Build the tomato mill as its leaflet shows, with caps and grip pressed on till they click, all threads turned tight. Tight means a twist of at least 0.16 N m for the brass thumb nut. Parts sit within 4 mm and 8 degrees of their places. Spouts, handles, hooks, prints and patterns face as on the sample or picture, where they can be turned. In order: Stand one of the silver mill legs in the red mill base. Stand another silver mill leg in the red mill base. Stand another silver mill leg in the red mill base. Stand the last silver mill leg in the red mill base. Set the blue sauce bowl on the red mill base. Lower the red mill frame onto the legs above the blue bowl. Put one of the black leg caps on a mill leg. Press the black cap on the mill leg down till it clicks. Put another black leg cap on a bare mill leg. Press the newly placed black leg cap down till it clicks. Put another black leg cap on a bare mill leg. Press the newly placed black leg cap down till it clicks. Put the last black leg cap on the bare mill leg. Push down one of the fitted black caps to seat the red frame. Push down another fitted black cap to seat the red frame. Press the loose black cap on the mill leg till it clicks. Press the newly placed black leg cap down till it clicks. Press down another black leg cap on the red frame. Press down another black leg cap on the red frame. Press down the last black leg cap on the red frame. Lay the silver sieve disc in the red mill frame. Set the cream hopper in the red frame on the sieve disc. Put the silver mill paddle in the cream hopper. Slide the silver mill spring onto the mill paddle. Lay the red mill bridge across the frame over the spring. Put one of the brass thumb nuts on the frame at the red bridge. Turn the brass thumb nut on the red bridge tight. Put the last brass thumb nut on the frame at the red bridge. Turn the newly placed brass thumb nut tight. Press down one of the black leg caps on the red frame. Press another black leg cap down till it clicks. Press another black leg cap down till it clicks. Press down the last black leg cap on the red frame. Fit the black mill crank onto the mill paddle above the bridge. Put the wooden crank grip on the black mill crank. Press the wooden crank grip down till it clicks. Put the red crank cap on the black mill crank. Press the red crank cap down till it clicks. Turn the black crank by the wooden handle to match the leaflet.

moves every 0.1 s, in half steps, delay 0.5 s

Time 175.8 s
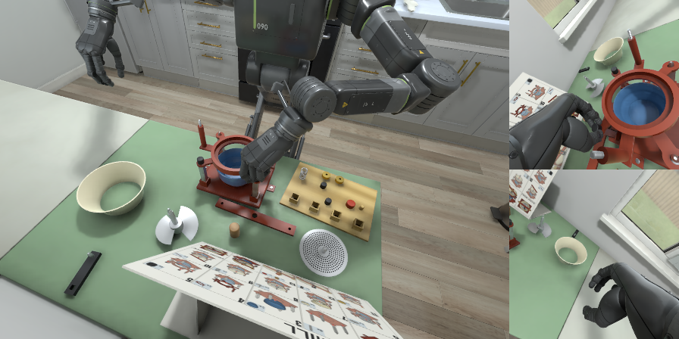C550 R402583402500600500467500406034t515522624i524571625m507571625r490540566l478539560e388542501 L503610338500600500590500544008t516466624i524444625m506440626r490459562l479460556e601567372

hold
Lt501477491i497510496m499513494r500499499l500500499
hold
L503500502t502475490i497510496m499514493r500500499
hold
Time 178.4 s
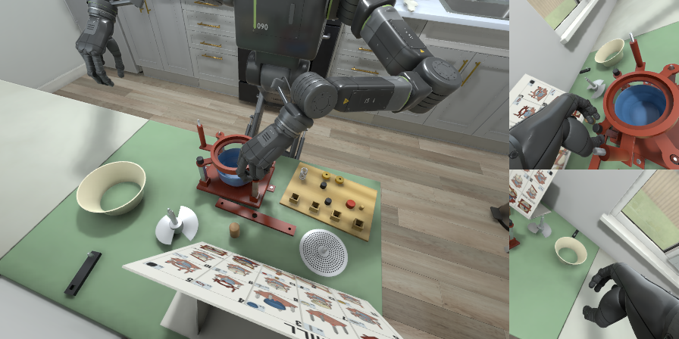C550 R402583402500600500467500406034t515522624i524571625m507571625r490540566l478539560e388542501 L503608339499600500590501544028t515475624i524432625m506432625r490460564l478461559e600566372

L503490499
hold
hold
hold
L502484501
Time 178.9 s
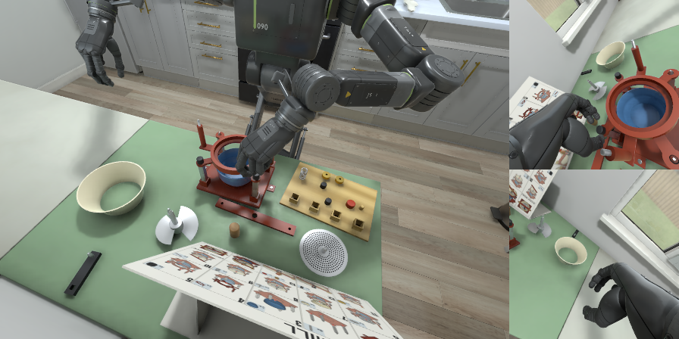C550 R402583402500600500467500406034t515522624i524571625m507571625r490540566l478539560e388542501 L503604339499600500590501544028t515475624i524432625m507432625r490460566l479461559e600564371

L506470501
L526454507
L551450512
L579458520
L599476525e588478539
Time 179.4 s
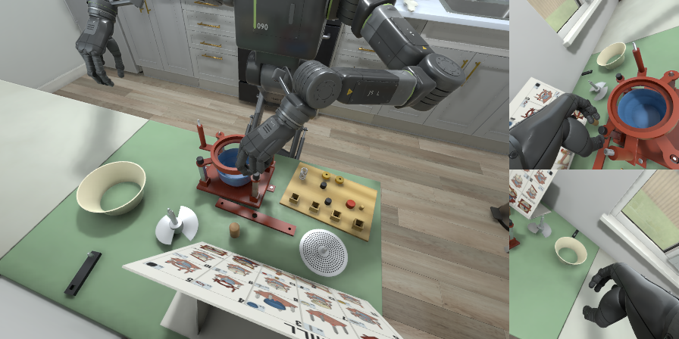C550 R402583402500600500467500406034t515522624i524571625m507571625r490540566l478539560e388542501 L503602339499600500590501544028t515475624i524432625m507432625r490460566l479461559e600564371

L607500527
L607514527
L601534526
L594550522
L580570518
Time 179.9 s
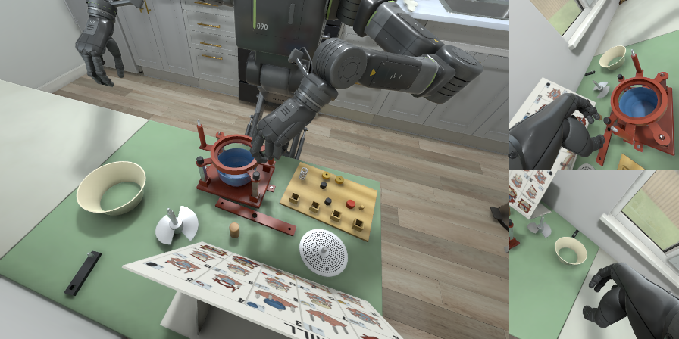C550 R402583402500600500467500406034t515522624i524571625m507571625r490540566l478539560e388542501 L514593341499600499590501544028t515475624i524432625m507432625r490460566l479461559e608560373

L570582516
L561590516501500498500
L559592514
L553586513
L548580510
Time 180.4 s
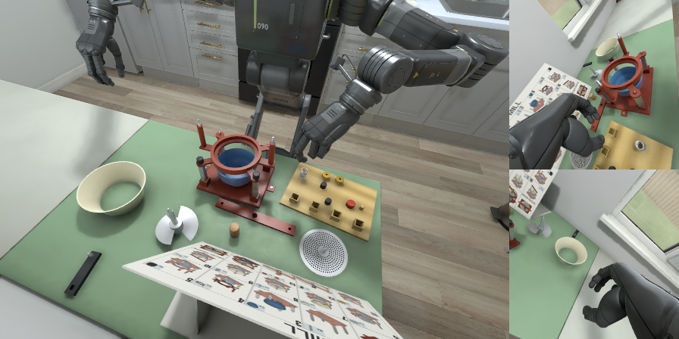C550 R402583402500600500467500406034t515522624i524571625m507571625r490540566l478539560e388542501 L538600347499600499590501544028t515475624i524432625m507432625r490460566l479461559e630558387

L531562507
L515546502
L504524500
hold
hold
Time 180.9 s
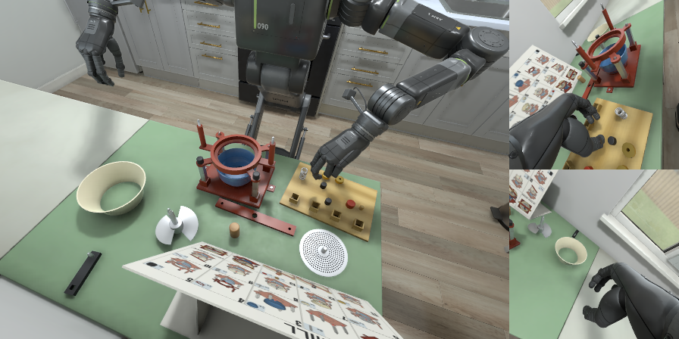C550 R402583402500600500467500406034t515522624i524571625m507571625r490540566l478539560e388542501 L552621351500600500590500544028t515475624i524432625m507432625r490460566l479461559e639558399

hold
hold
L498498499
hold
L498498499
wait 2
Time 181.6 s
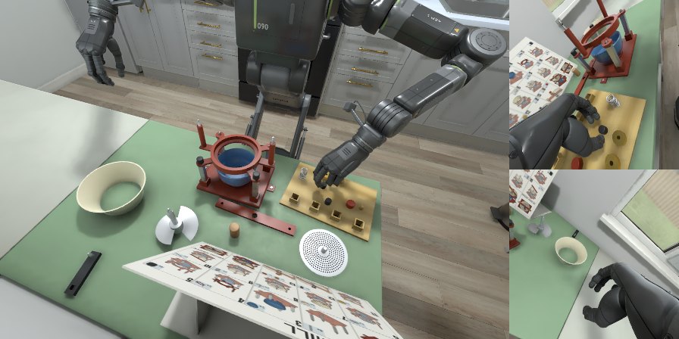C550 R402583402500600500467500406034t515522624i524571625m507571625r490540566l478539560e388542501 L555629351500600500590500544028t515475624i524432625m507432625r490460566l479461559e640560401

L500510500
L500522500503502499500
L500532500
L500530500
L500520500
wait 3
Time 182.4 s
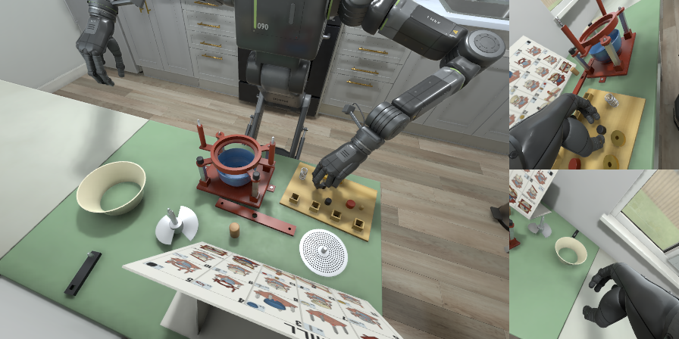C550 R402583402500600500467500406034t515522624i524571625m507571625r490540566l478539560e388542501 L555632351500600501590500543028t515475624i524432625m507432625r490460566l479461559e640561400

Lt500495500i500504500m500504500
hold
Lt500495500i500504500m500504500
Lt500496500i500504500m500504500
Lt500496500i500504500m500504500
Lt500496500i500504500m500504500
Lt500496500i500505500m500505500
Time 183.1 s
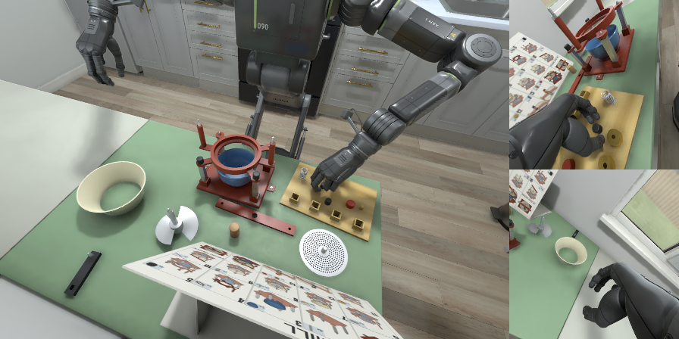C550 R402583402500600500467500406034t515522624i524571625m507571625r490540566l478539560e388542501 L555635351500600501590500543027t515474624i524433625m507432625r490460566l479461559e639563400

Lt500501500i500505500m499500500
Li500503500
Lt500494498i500501499m500502499r500499499
Lt501488497i499501499m500505499r500500497l500500498
Lt501492498m500504499l501500497
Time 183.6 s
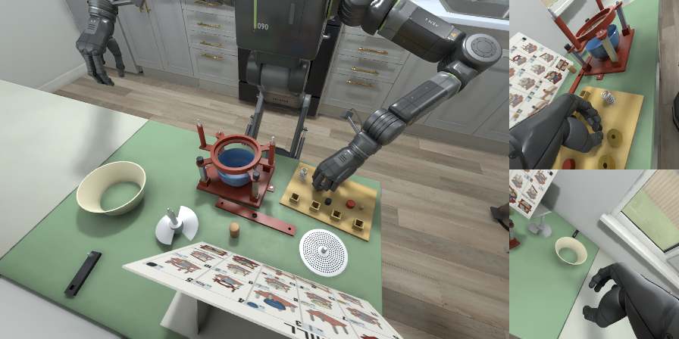C550 R402583402500600500467500406034t515522624i524571625m507571625r490540566l478539560e388542501 L555635351500600501590500543014t515468625i524439625m507438625r490460566l479461559e639563400

Lt500493498i499503498m500505498r500500497
Li499505498r500500497l501499497
Lt500493498r500500497
Li500503499r500500497l500500498
Lr500500497l500500498
